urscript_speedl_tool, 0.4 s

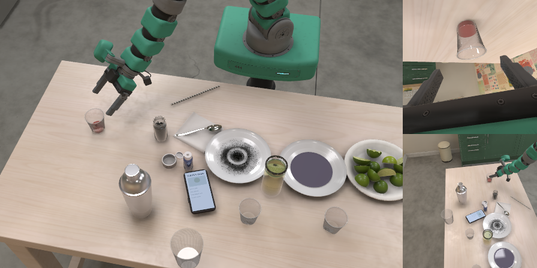R -322 1098 946, -64 67 -38, 51 -1 -86, 100. Camera 2153, 0 80 59, 100 0 0

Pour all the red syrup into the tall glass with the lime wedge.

speedl(in_tool([0.003, 0.002, 0.046, 0.00, 0.00, 0.00]), a=5)
rq_move(51)
